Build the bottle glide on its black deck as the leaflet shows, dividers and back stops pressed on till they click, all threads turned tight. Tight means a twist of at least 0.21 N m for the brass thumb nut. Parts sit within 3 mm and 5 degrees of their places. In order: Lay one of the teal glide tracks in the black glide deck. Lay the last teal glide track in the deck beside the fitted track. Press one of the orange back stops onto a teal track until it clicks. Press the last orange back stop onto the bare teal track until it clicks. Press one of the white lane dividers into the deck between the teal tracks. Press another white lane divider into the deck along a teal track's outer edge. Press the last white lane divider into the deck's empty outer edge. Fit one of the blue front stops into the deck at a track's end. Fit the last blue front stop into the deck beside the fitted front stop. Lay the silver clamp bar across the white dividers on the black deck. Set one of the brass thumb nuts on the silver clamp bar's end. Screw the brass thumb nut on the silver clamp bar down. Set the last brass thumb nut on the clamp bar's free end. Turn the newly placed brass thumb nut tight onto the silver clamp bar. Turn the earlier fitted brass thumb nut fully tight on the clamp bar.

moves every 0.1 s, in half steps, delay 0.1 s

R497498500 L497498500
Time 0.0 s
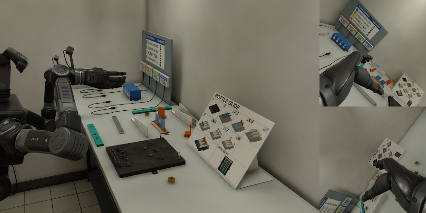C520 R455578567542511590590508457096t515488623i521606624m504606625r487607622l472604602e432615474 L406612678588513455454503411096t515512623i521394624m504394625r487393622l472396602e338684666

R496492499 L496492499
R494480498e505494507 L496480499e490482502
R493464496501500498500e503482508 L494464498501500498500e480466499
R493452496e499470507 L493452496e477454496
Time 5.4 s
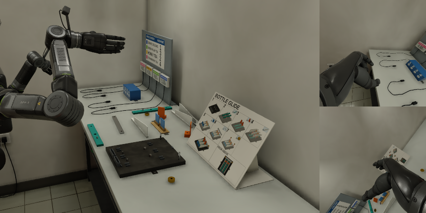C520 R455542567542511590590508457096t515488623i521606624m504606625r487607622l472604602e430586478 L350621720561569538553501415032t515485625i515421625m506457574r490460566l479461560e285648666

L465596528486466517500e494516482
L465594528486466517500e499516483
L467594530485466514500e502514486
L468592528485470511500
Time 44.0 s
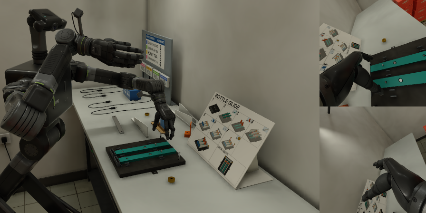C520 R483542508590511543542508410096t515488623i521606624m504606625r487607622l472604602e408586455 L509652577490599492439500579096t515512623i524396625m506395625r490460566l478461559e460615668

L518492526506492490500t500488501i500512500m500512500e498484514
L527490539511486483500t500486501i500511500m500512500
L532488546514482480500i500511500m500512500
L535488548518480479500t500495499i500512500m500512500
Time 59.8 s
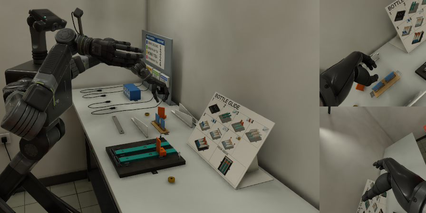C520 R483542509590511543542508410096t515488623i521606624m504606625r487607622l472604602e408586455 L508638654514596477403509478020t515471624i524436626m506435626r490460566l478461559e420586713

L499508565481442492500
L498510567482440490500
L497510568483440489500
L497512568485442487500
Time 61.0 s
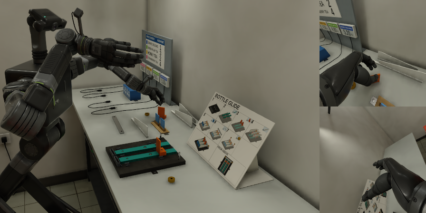C520 R483542509590511543542508410096t515488623i521606624m504606625r487607622l472604602e408586455 L509653684557581487466508406020t515471624i524436626m506435626r490460566l478461559e416593715

hold
hold
L501498498
L501508498
L501526498
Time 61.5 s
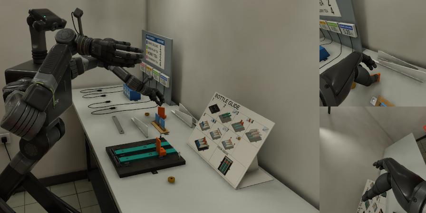C520 R483542509590511543542508410096t515488623i521606624m504606625r487607622l472604602e408586455 L509654684557581487466508406020t515471624i524436626m506435626r490460566l478461559e416593715

L501536498500498500500
L501536498
L500530497
L498524499
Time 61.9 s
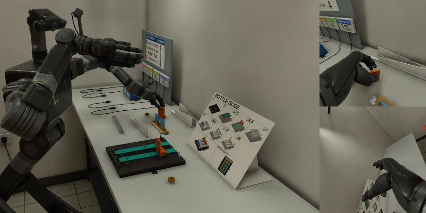C520 R483542509590511543542508410096t515488623i521606624m504606625r487607622l472604602e408586455 L509661684557581487467508406020t515471624i524436626m506435626r490460566l478461559e419594714

L498514499t500496501i500506500m500506500
L500506500
L500500500t500495500i500506500m500506500
Lt500493500i500507500m500506500
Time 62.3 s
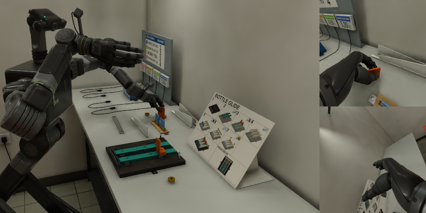C520 R483542509590511543542508410096t515488623i521606624m504606625r487607622l472604602e408586455 L509664684557581487467508406012t515467625i524441626m506440626r490460566l478461559e420595714

L498498499i500506500m500506500
Lt500494500i500507500m500506500
Lt500498499i499503499m500501499
Lt502481492i497509496m499508495r500500499l501500499
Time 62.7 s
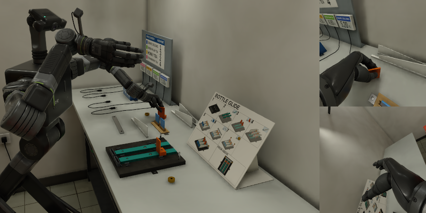C520 R483542509590511543542508410096t515488623i521606624m504606625r487607622l472604602e408586455 L509664684557581487467508406002t515463625i525446627m506446626r490460566l478461559e420595714

Lt504465482i495516492m499515491r500500497l501500497
Lt507456473i494522488m498520487
L500494500t507458474m500520487r500500497
L498488499t508459475i497523488r500500497l500500498
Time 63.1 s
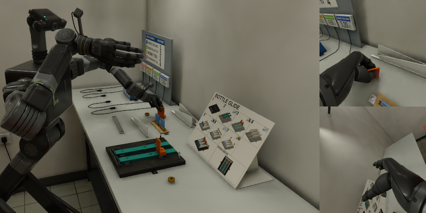C520 R483542509590511543542508410096t515488623i521606624m504606625r487607622l472604602e408586455 L509664684557581487467508406000t514460624i522447626m504447625r490460563l479460557e420595714

L498484499l500500498
Lr500500497l501499498
Lr500500497l501499498
hold
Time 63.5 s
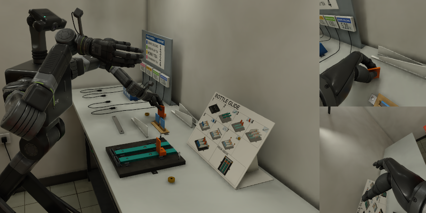C520 R483542509590511543542508410096t515488623i521606624m504606625r487607622l472604602e408586455 L509662684557581487467508406000t515460624i523447626m506446625r490460560l479460554e420594714

L500498500m498520488r500499497l500500498
hold
hold
L500498497r499499499l500499499
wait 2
Lr500498499
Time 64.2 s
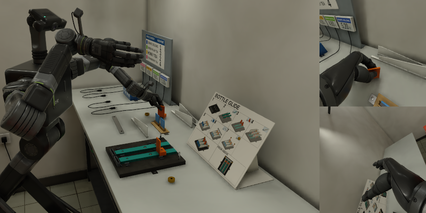C520 R483542509590511543542508410096t515488623i521606624m504606625r487607622l472604602e408586455 L509662684557581487467508406000t515460624i523447626m506446625r490458556l478459551e420595714

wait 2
L500478500500502500500
L501456498500504500500
L500436497500506500500
L498426490500510500500
